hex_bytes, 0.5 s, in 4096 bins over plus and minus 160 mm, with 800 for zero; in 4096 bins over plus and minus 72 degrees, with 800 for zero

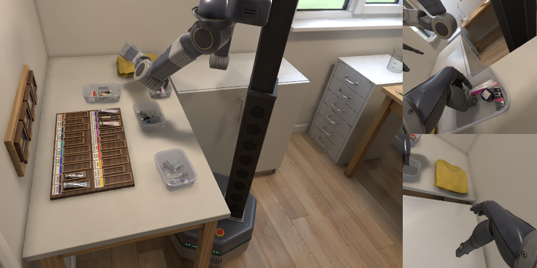R 51 652 1619, 0 100 0, -97 0 23, 96, tips 15 -12 123, 21 106 124, 4 106 125, -13 107 122, -28 104 102. L -127 782 1318, 15 99 5, -93 15 -34, 12, tips 15 -28 124, 15 -66 126, 6 -43 74, -10 -40 66, -21 -39 60. Base. Camera 804, 6 63 78, 100 -9 0

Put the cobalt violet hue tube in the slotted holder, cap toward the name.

800800800800800800000800800800800800800800800800800800800800800800809806826800800800F378017D07FF80284F807800800800800800800800800800800800800
